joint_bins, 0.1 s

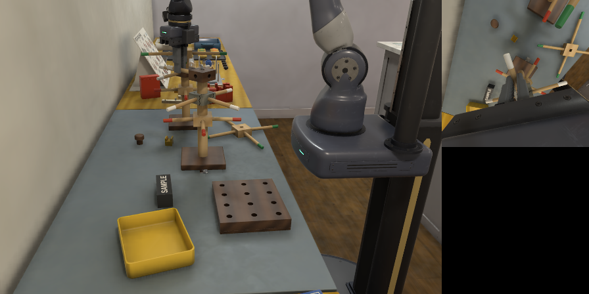R joints 16 28 82 -1 68 -151, 498 -132 1072, 3 -2 -100, -71 -71 0, 9. Torso joints 550. Base. Camera 462 1009 1323, -7 -91 -40, -100 7 1

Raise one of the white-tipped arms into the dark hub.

127 127 130 128 127 129 0 128 128 128 128
